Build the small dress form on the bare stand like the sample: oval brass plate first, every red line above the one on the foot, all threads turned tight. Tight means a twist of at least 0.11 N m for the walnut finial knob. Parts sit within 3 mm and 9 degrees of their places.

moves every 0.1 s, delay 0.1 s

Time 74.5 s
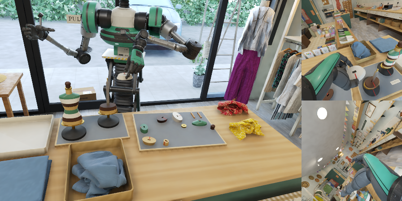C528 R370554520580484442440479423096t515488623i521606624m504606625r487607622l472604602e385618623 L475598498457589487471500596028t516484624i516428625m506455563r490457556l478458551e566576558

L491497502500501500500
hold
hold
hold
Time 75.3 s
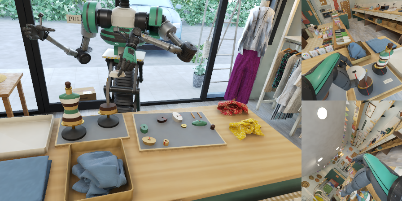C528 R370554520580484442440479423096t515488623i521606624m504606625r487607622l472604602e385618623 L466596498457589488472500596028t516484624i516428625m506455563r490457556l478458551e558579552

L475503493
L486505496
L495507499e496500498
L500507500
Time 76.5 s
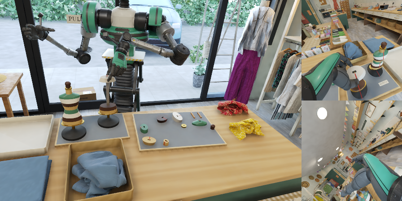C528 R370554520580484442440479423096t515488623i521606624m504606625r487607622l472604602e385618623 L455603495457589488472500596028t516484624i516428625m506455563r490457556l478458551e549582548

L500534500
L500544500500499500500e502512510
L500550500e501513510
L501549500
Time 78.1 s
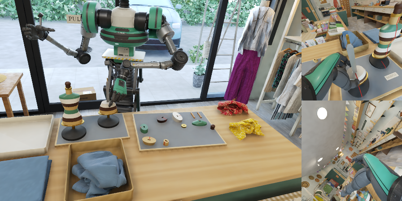C528 R370554520580484442440479423096t515488623i521606624m504606625r487607622l472604602e385618623 L457638495456589487472500596029t517485624i515426625m506455563r490457556l478458551e551593557

L525484506499499500500t500505500i500493500m500501503r500501502l500501501e522488508
L527488498500491500500t499510500i499487500m500501507r500501504l500501503e515492506
L529495487501482500500t499510500i500486500m500502507l501503504
L532503475501474499500i500491500m500500506r500501507l501501505
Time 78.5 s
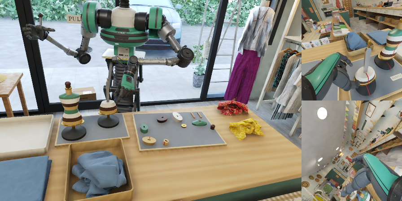C528 R370554520580484442440479423096t515488623i521606624m504606625r487607622l472604602e385618623 L467632497456589484467500594037t516490624i515419625m506456566r490458558l478459552e559589560

L535510467501469499500t499503500i500496500m500500505r500501505
L535515467501467499500r500501505l501501503
L534518473501466499500r500500502l500500502e479510492
L531520480501466499500l500500502e476510492
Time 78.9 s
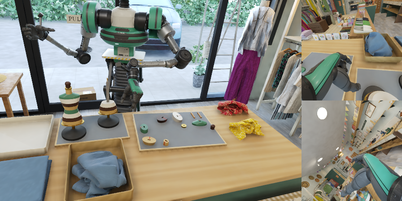C528 R370554520580484442440479423096t515488623i521606624m504606625r487607622l472604602e385618623 L482636484467589469430499572049t515497624i515410625m506457573r490460564l479461557e555592559

L528522487501466499500r500500501e474511494
L525525497501466499500e474513497
L523526505501467499500e475513499
L519524510501472499500
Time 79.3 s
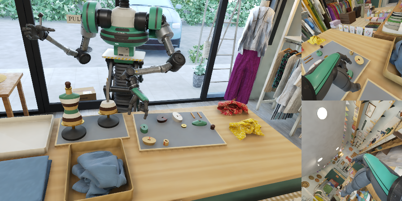C528 R370554520580484442440479423096t515488623i521606624m504606625r487607622l472604602e385618623 L496645478487590458404499529049t515497624i515410625m506457574r490460566l478461559e544597557

L515520511501477499500
L511518509501484500500
L508513505500491500500
L505507502
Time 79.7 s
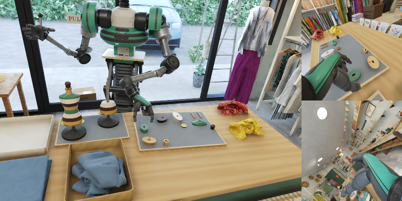C528 R370554520580484442440479423096t515488623i521606624m504606625r487607622l472604602e385618623 L503655482502591458400500494049t515497624i515410625m506457574r490460566l478461559e537601558

L502502500500499500500
hold
hold
L500509501500502500500t500498500i500503500
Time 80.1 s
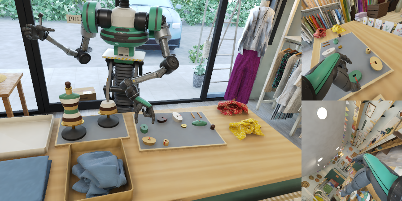C528 R370554520580484442440479423096t515488623i521606624m504606625r487607622l472604602e385618623 L505657482504590458400500491049t515497624i515410625m506457574r490460566l478461559e537602558

L500518502500503500500t500492500i500508500
L501520502500503500500t500489500i500512500
L501517501500503500500t500489500i500512500
L500510501t500490500i500512500
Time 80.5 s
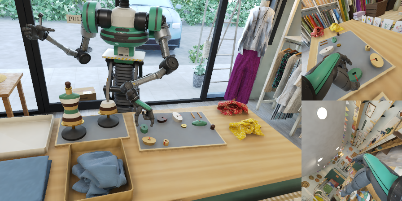C528 R370554520580484442440479423096t515488623i521606624m504606625r487607622l472604602e385618623 L505662483503590458400500494038t515490625i515418625m506457574r490460566l478461559e536603560

L500503501500501500500t500491500i500512500
Lt500491500i500512500
Lt500501500i500502500
Lt501495499i501507498m500500499r500500499l501500499
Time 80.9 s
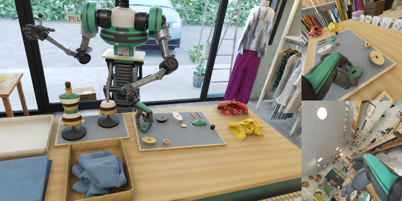C528 R370554520580484442440479423096t515488623i521606624m504606625r487607622l472604602e385618623 L505665483502590457400500496024t514482625i515429626m506457574r490460566l478461559e536604560

Lt501488497i502513496m500500497r500500497l501500497
Lt502482496i502516495
Li502514496m500500497r500500497l501500497
Lt501481496i502517495m500500497r500500497l501499498
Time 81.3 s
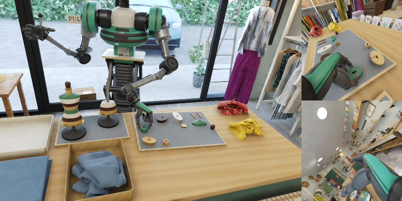C528 R370554520580484442440479423096t515488623i521606624m504606625r487607622l472604602e385618623 L505665483502591458400500496023t515482624i515431625m506457571r490460563l479461557e536604560

Lm500500497l501500498
L500498500m500500497r500500497l500500498
L500491500
L500482500500501500500m500500497r500499497l500500498e508494496
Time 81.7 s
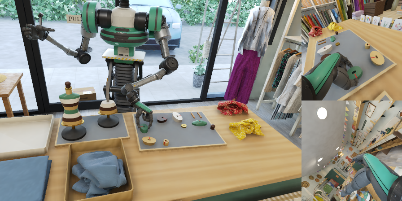C528 R370554520580484442440479423096t515488623i521606624m504606625r487607622l472604602e385618623 L505665483502591458400500496022t515481624i515431625m506457567r490460560l479461554e536604560

L499474501500506500500
L497468501500513500500
L494460503500521500500m500499498r500499498l500499499
L490454505500527500500
